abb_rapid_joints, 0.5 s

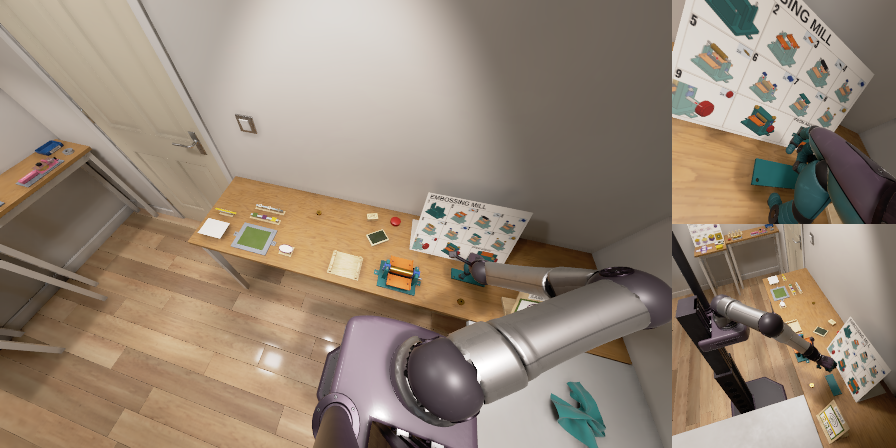R joints 54 81 28 93 17 -25 -54, 528 -239 907, 0 0 -100, 93 -36 0, 40, tips 15 10 116, 15 85 116, 6 44 74, -10 41 66, -22 39 60. Torso joints 950. Base. Camera 10 172 1823, 53 16 -83, 28 -96 0
MoveAbsJ [54.3,80.7,28.3,92.7,16.7,-25.2,-53.5], vmax, fine, tool0;
g_MoveTo 39.6;
Set_thumb [14.7,9.6,116.1];
Set_index [15.1,84.5,116.5];
Set_middle [6.0,44.0,74.0];
Set_ring [-10.2,40.5,65.8];
Set_little [-21.7,38.8,59.7];
Set_torso [949.5];
Set_base [0.0,0.0,0.0];

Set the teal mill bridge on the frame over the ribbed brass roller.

MoveAbsJ [62.8,94.2,34.6,69.8,-6.1,0.5,-63.5], vmax, fine, tool0;
g_MoveTo 39.5;
Set_thumb [14.7,9.5,116.1];
Set_index [14.3,84.2,116.5];
Set_middle [6.0,44.0,73.9];
Set_ring [-10.3,40.4,65.5];
Set_little [-21.4,38.7,59.7];
Set_base [0.0,0.2,0.0];
